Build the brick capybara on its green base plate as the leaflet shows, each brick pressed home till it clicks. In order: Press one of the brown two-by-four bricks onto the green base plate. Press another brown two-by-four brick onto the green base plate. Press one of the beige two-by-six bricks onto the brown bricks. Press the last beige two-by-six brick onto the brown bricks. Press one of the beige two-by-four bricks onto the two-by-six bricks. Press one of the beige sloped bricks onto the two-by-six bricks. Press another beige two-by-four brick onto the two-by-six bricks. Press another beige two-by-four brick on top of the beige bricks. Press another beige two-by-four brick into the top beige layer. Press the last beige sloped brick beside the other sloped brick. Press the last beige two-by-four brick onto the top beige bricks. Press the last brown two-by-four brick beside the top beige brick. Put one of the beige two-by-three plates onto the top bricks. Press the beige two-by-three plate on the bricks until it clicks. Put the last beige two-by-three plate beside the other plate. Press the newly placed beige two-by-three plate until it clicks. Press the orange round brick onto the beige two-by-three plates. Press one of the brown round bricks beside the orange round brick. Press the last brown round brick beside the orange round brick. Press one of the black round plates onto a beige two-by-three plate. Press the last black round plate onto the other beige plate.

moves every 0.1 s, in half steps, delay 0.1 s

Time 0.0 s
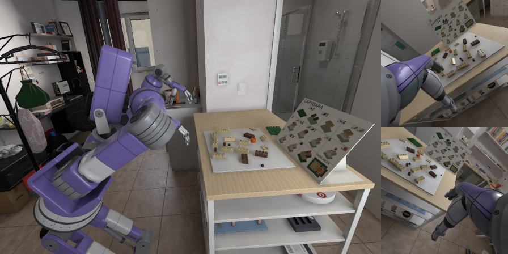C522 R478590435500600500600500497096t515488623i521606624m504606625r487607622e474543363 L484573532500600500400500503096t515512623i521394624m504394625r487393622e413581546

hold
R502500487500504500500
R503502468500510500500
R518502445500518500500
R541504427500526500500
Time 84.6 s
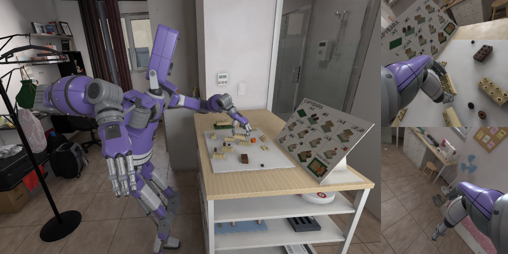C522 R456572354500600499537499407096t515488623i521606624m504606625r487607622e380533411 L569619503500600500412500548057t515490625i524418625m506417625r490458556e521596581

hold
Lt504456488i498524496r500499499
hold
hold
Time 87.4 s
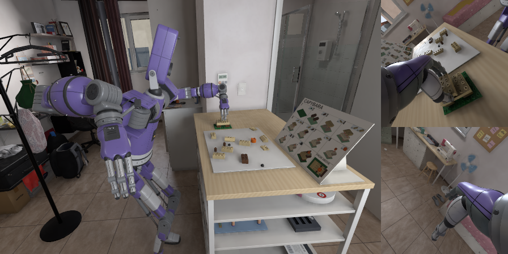C522 R456572353500600500537500407096t515488623i521606624m504606625r487607622e380533411 L558620585500600500499500600057t516490625i524418625m506418625r490457555e489577618

hold
hold
L499502501500502500500
L497504503500504500500
L499504501
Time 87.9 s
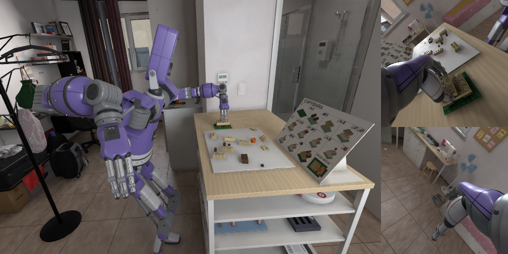C522 R456572353500600500537500407096t515488623i521606624m504606625r487607622e380533411 L557620585500600500500500600057t517490625i524418625m506418625r490457555e489577618

L500504500
L500506500
L500506500
L500508500t502456487e499494501
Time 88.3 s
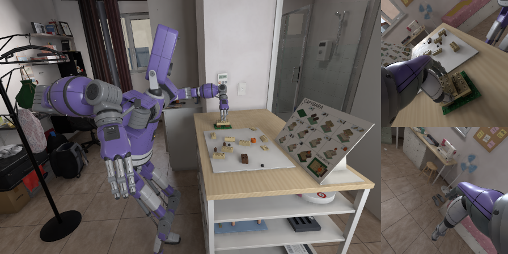C522 R456572353500600500537500407096t515488623i521606624m504606625r487607622e380533411 L557621585500600500501500600057t517490625i524418625m506418625r490457555e489577618

L500512500
L500518500
L500522500
hold
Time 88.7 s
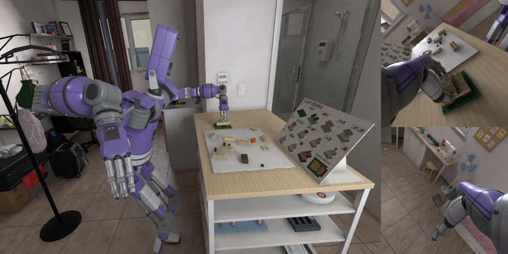C522 R456572352500600500537500407096t515488623i521606624m504606625r487607622e380533411 L557622585500600500501500600057t516490624i524418625m506418625r490457555e489576618

hold
L500526500
L500530500
L500530500
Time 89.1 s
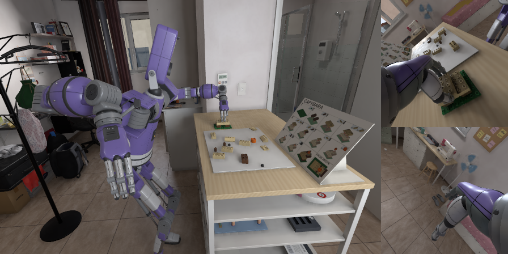C522 R456572352500600500537500407096t515488623i521606624m504606625r487607622e380533411 L557623585501600500501500600057t516491624i524419625m506419625r490457555e489576618

L501532501
L501532501
hold
L500526503
L500520503
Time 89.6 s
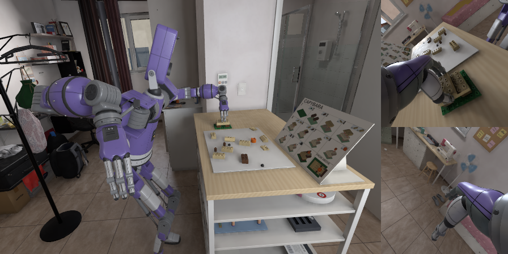C522 R456573352500600500537500407096t515488623i521606624m504606625r487607622e380533411 L557623585501600500500500600057t516491624i524419625m506419625r490457555e489576618

L501518501
L501516501
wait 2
L501508501t501476497i499512499m500511498
L500502503t500499500i500500501m500501500
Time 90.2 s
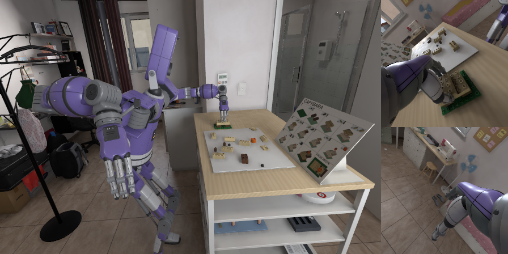C522 R456572352500600500537500407096t515488623i521606624m504606625r487607622e380533411 L557623585500600500501500600057t516491624i524419625m506419625r490457555e489576618

L500500500t500501500i500499500m500499500
Lt500501500i500499500m500499500
L500500500t500501500i500498500m500498500
L500496500t500502500i500498500m500498500
